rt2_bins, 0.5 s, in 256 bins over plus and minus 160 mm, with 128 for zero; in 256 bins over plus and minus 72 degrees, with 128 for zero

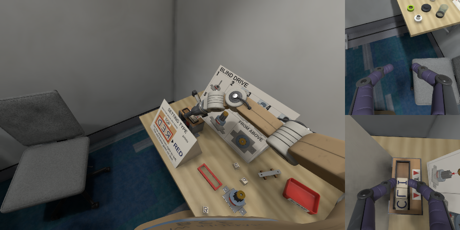R 566 -246 107, 54 16 -83, 26 -96 -1, 21, tips 0 -19 145, 0 18 146. L 389 744 246, -1 61 -79, 100 1 -1, 37, tips 0 27 146, 0 -27 146. Base. Head -15 49. Camera 91 -18 695, 63 -17 -76, -26 -97 0

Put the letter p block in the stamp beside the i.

0 127 128 129 128 128 128 177 128 123 128 128 133 129 128 128 128 128 128 128 181 128 128 128 128 128 128 128 128 128 128 128
